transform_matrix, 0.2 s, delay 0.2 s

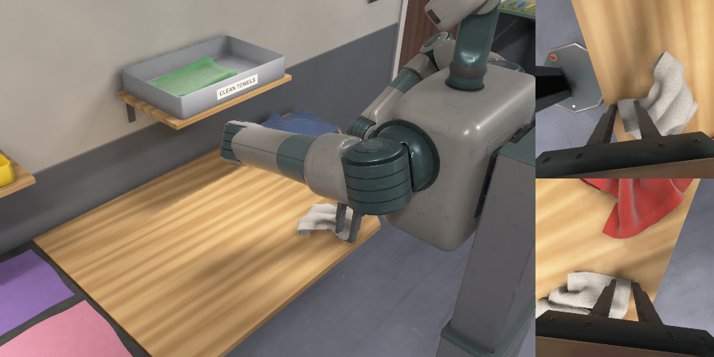R 430 -259 14, 3 5 -100, -56 -83 -6, 40. L 352 -130 14, 5 -1 -100, 99 -13 5, 41. Base. Camera -296 901 1015, 57 -61 -56, -73 -68 0
right matrix: 0.829 -0.558 0.032 0.430 -0.559 -0.828 0.051 -0.259 -0.002 -0.060 -0.998 0.014; gripper: 0.040
left matrix: 0.133 0.990 0.054 0.352 0.991 -0.133 -0.005 -0.130 0.002 0.054 -0.999 0.014; gripper: 0.041
base: 0.000 0.000 0.000

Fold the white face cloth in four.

right matrix: 0.829 -0.558 0.031 0.432 -0.559 -0.828 0.052 -0.255 -0.003 -0.060 -0.998 0.011; gripper: 0.030
left matrix: 0.134 0.990 0.047 0.355 0.991 -0.134 0.002 -0.130 0.008 0.046 -0.999 0.010; gripper: 0.029
